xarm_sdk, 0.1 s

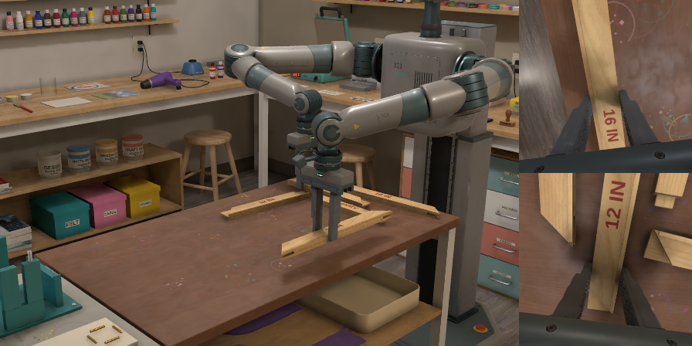R 432 -160 819, 0 0 -100, 100 2 0, 40. L 758 232 862, 0 0 -100, 2 -100 0, 40. Base. Camera 1909 1298 1510, -63 -72 -30, -75 66 0
right.set_servo_cartesian([432.2, -159.7, 819.1, -179.9, 0.1, 91.4])
right.set_gripper_position(264)
left.set_servo_cartesian([758.3, 231.7, 862.4, 179.9, -0.1, 1.2])
left.set_gripper_position(265)
base.move(0.0, 0.0, 0.0)

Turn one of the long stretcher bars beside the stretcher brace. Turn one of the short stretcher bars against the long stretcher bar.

right.set_servo_cartesian([432.9, -159.4, 847.2, -179.9, 0.0, 91.4])
right.set_gripper_position(196)
left.set_servo_cartesian([758.3, 231.7, 862.7, 179.9, -0.1, 1.2])
left.set_gripper_position(195)
base.move(0.1, 0.0, 0.0)
